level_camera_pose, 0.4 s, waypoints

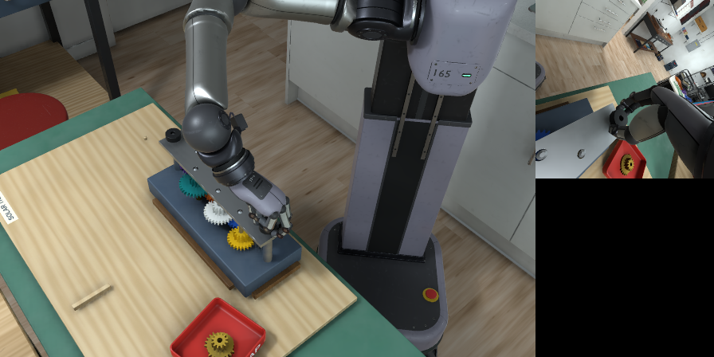R 4 717 560, -1 100 1, 87 2 -48, 22, tips 12 22 104, 20 56 106, 5 57 106, -9 36 47. Base. Camera 1730, 0 74 68, 100 -1 0
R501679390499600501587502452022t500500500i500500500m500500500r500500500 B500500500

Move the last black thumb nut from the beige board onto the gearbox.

R501680390500600500517500401007t502512497i498491497m501493497r500499500
